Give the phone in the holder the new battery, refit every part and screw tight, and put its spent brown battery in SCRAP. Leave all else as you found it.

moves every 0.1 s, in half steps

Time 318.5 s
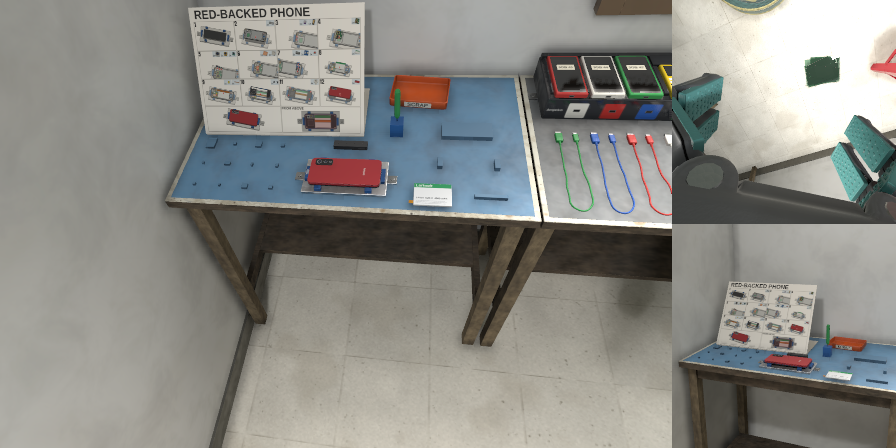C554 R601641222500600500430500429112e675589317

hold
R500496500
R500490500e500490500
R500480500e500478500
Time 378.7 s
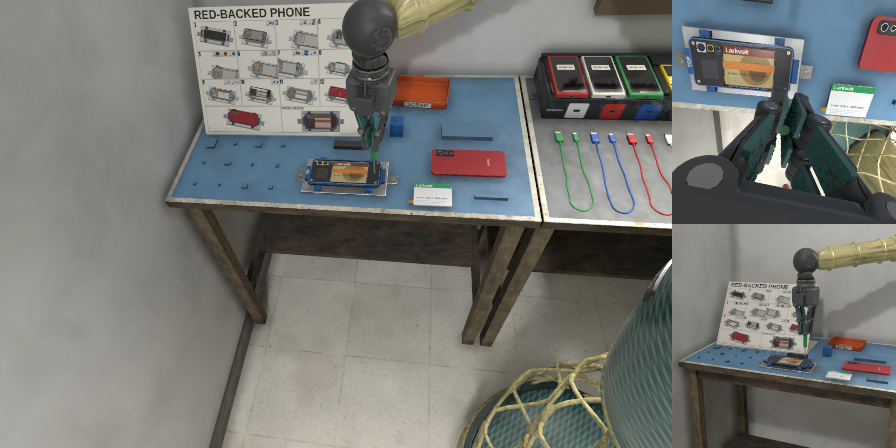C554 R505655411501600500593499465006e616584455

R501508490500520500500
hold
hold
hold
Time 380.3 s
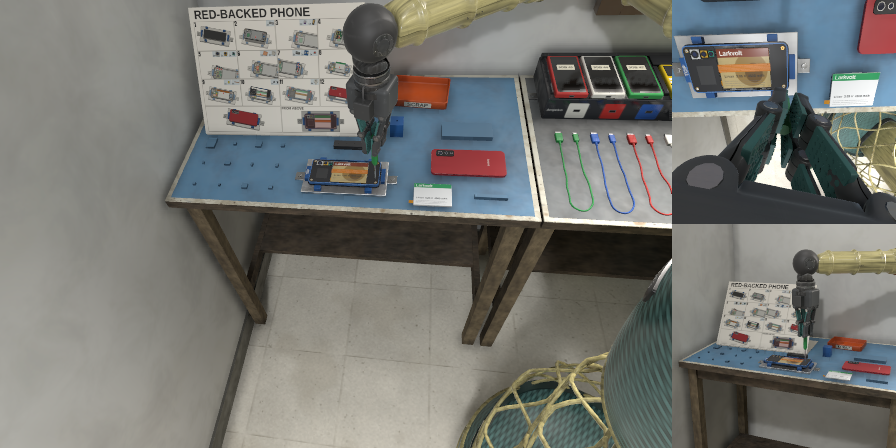C554 R505656409501600500590499457006e616599456

R500510500
R500520500
R500526498e498550498
R498524500500494500500e498550498
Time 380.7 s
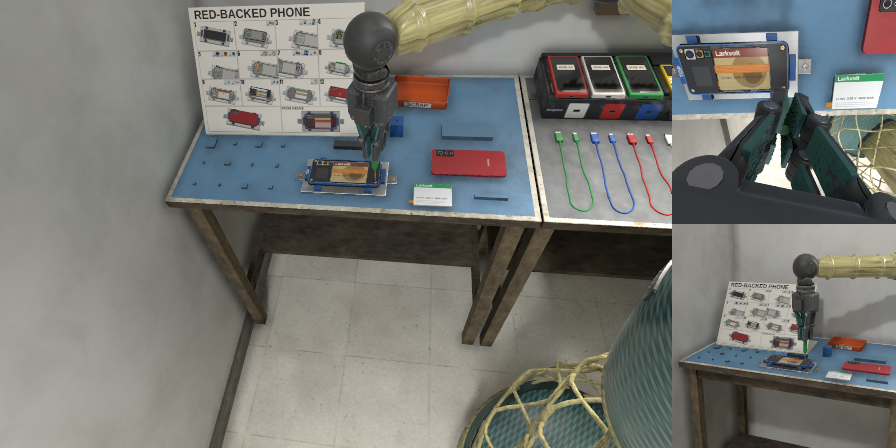C554 R505660409501600500590499457006e616603456

R500516500500458500500
R500518500498418500500
R500518500500400500500e500502500
R500518500498396500500e502510500
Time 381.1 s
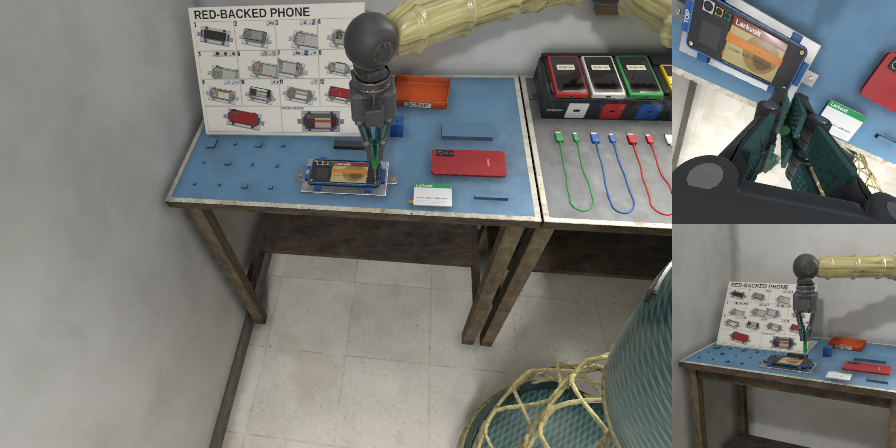C554 R505660409500600500599500513006e616604456

R500518500498394498500e500506500
R500518500498394498500e500502500
R500516500500394500500e502506500
R500516500498394500500e502506500
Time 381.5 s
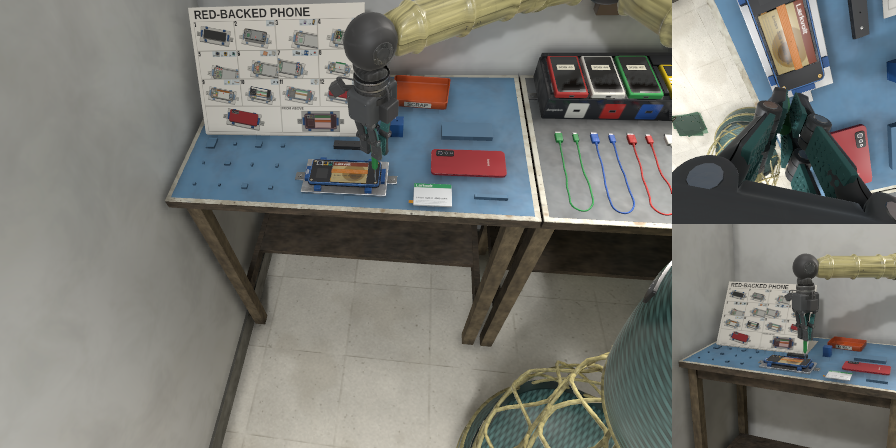C554 R505660409501600500561500579006e616604456

R500516500498394500500e502506500
R500516500500394500500e502506500
R500516500500396500500e502506500
R500516500498396498500e500504500
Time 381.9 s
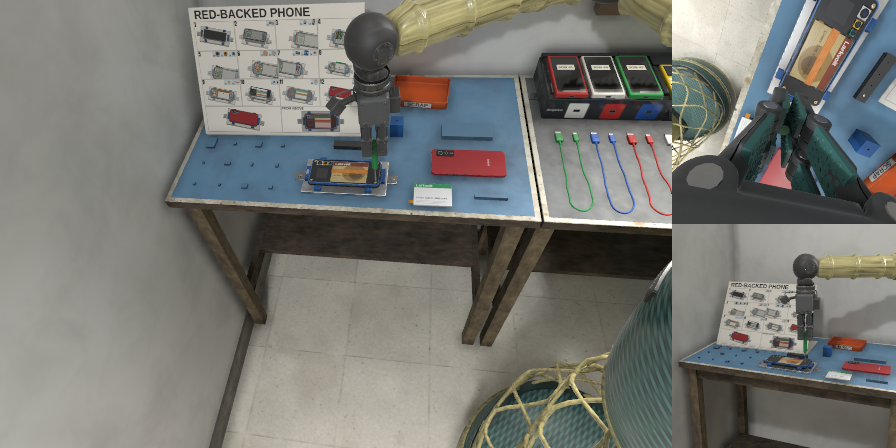C554 R505660409500600500489500599006e616603456

R500516502498394498500e500502500
R500516500498394500500e502504500
R500516500500394500500e502506500
R500516500500394500500e502506500
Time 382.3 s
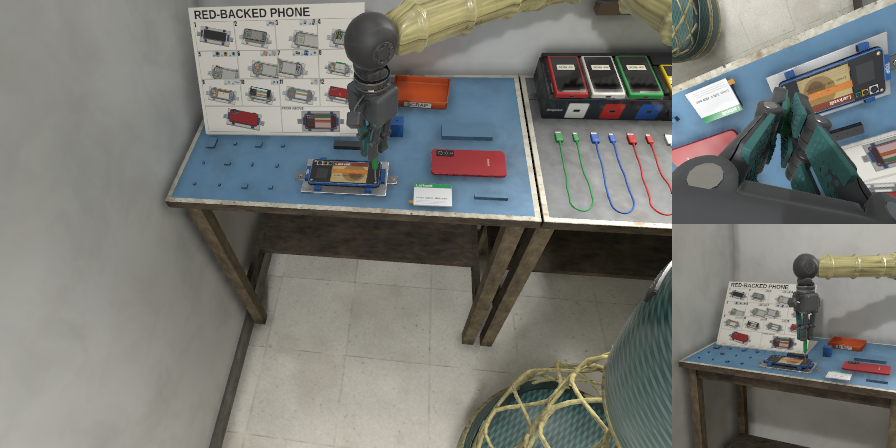C554 R505660409500600500429500570006e616603456

R500516500498394500500e502504500
R500516500498394500500e502504500
R500516500500394500500e500502500
R498516500500396500500e500504500
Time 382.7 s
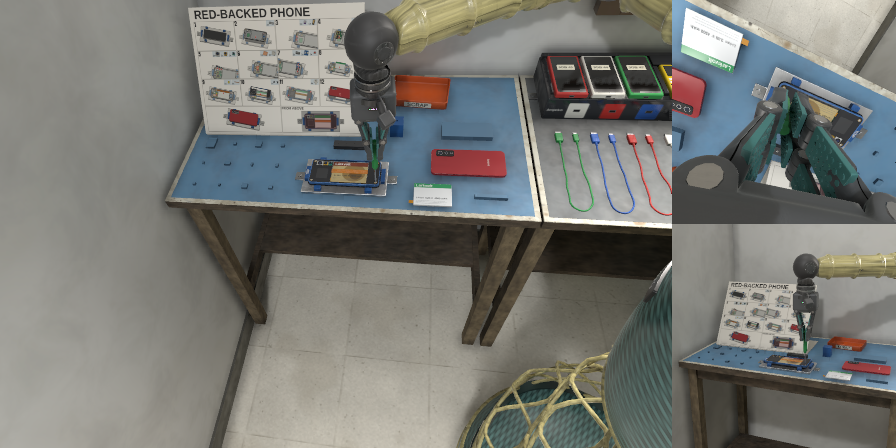C554 R505660409500600500400500491006e616602456

R498516500498394498500e500508500
R500516500498394498500e500504500
R500516500500394500500e502506500
R500516500498394500500e502508500
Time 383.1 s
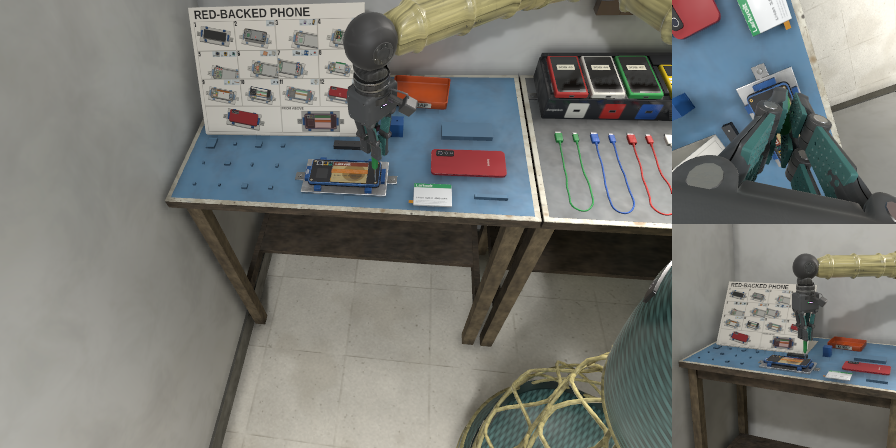C554 R505660409501600500435500424006e616602456

R500516500498394500500e502506500
R500516500498394500500e500500500
R500516500500394500500e500502500
R500510500500416500500e502506500
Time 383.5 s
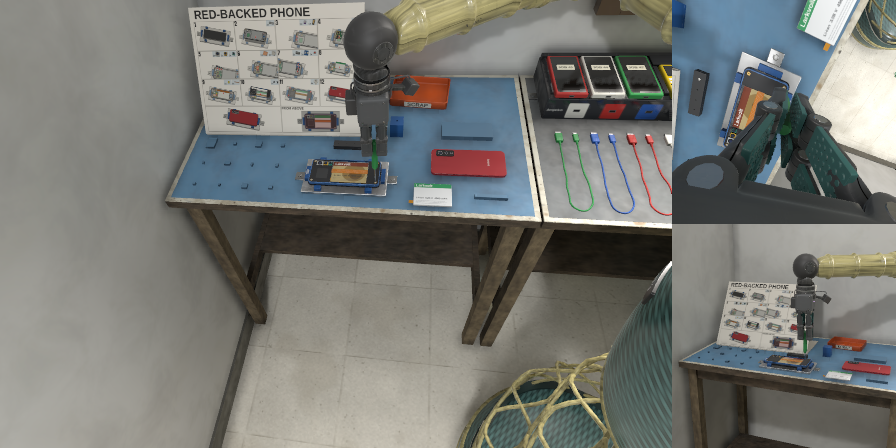C554 R505660409501600500497500400006e616601456

R500498500500454500500
R500492500500506500500
R500492500500558500500
R500494500500590500500e500498500
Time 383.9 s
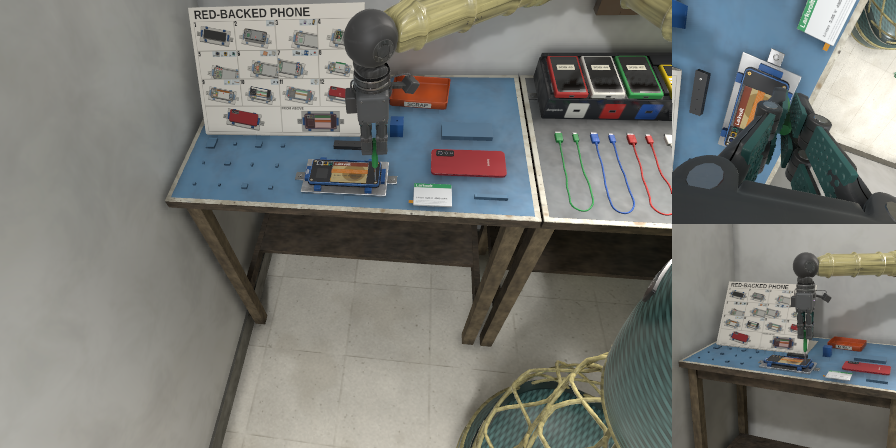C554 R505659409501600500488500401006e616600456

R500498500500602500500
R500500500500604500500e500500500
R500498498500604500500
R500500498500604500500
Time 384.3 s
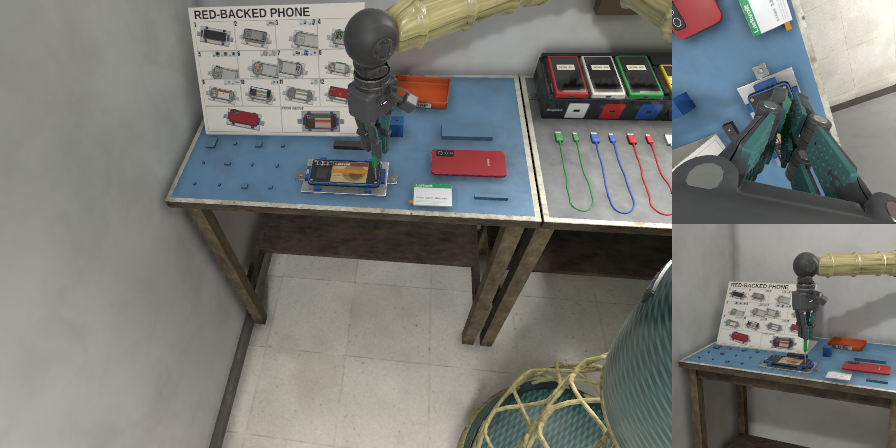C554 R505658409501600499423500437006e616600456

R498498498500604500500
R500500500500604500500
R500500500502604500500
R500500500502604500500
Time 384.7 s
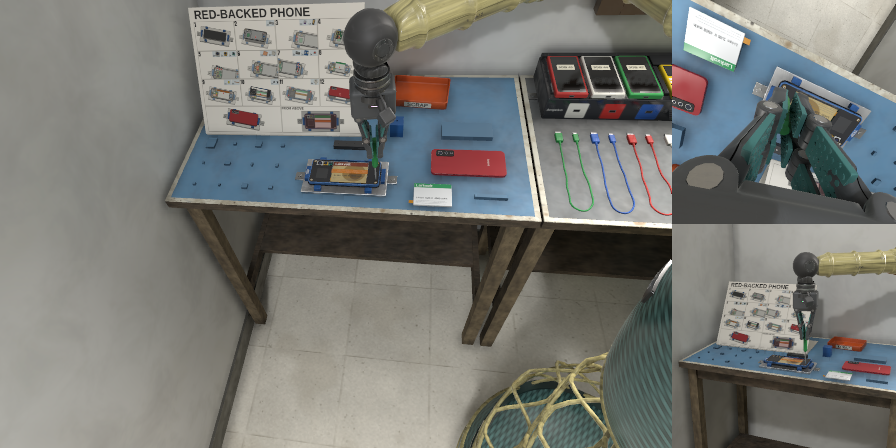C554 R505658409501600500400501509006e616598456

R500500498500604500500
R500500498500604500500
R500500500500604500500
R500500500500604500500
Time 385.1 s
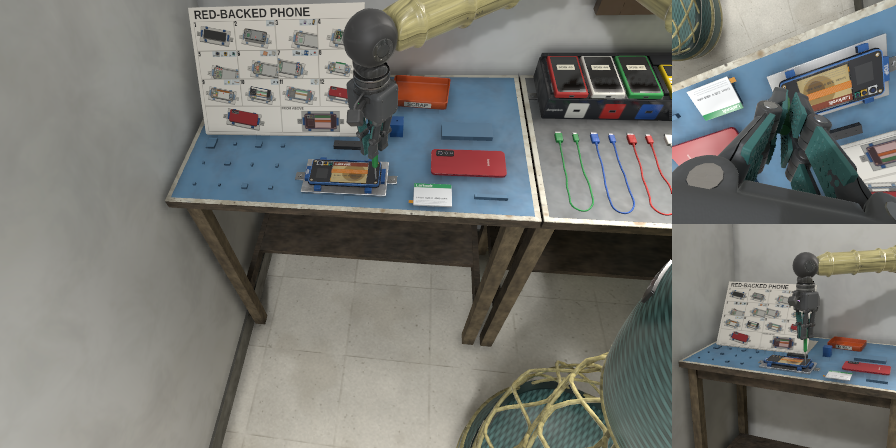C554 R505659409501600499435501576006e616596456

R500500500500604500500
R500498500502604500500
R500498500502604500500
R500500498500604500500
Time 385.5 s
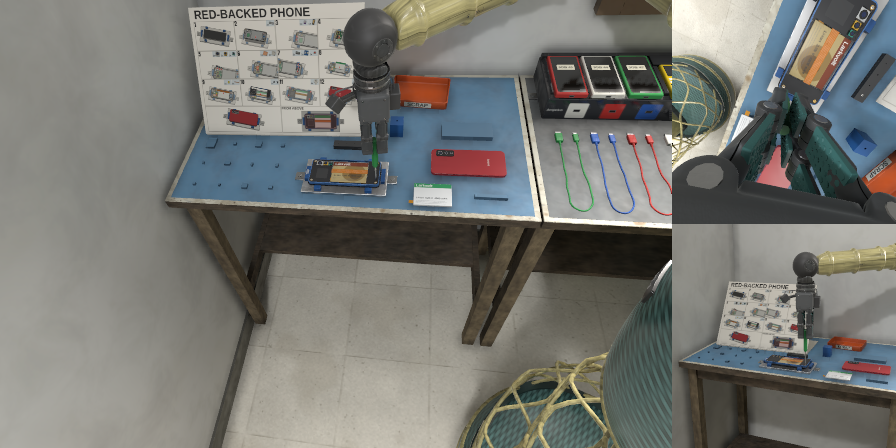C554 R505658410501600500497500600006e616593456

R500500498500604500500
R500500500502604500500
R500498500502604500500
R498498498500604500500
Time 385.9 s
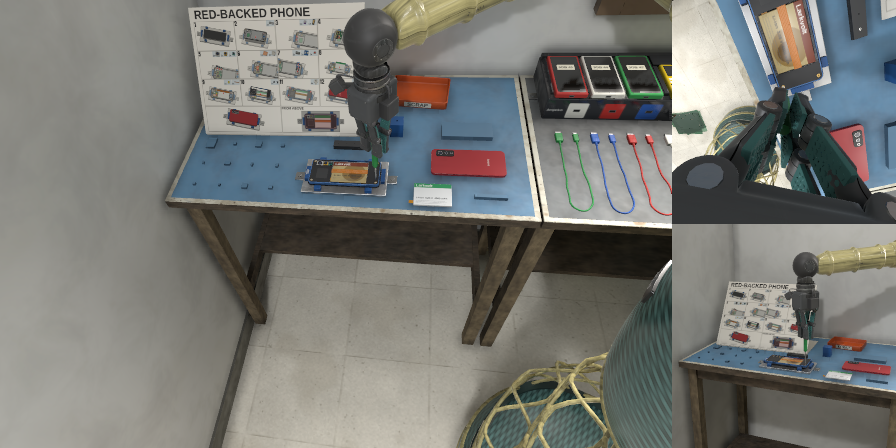C554 R505658410501600500574499567006e616590456

R500498498500604500500
R500496500500604500500
R500490500502604500500
R500490500502606500500e503598506
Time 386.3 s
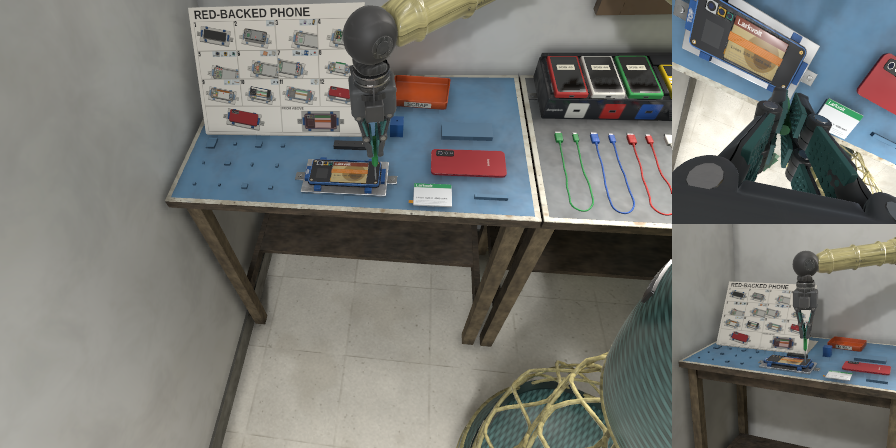C554 R505657409501600500600499497006e616586455

R500492498500602500500
R502500504500580500500e504572504
hold
hold
